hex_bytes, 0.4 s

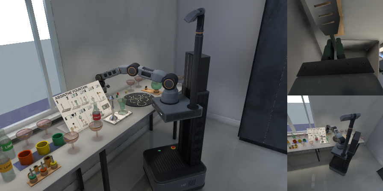R -407 740 1650, -7 98 -17, 93 0 -38, 11. Base. Camera 811, -1 40 92, 100 2 0

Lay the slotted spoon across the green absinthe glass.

7E289931F7F37FD792FFF800800800
